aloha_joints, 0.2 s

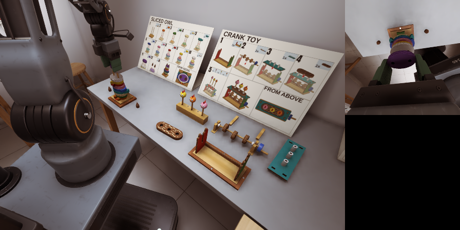R joints -18 11 117 0 52 43, 425 117 926, 0 0 -100, -42 -91 0, 57. Torso joints 426. Base. Camera -122 -317 1227, 71 23 -67, 29 -96 -2
[-0.310, 0.190, 2.037, -0.003, 0.914, 0.751, 0.61, 0.426, 0.000, 0.000, 0.000]

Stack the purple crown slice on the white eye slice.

[-0.324, 0.189, 2.064, -0.003, 0.889, 0.773, 0.58, 0.426, 0.000, 0.000, 0.000]
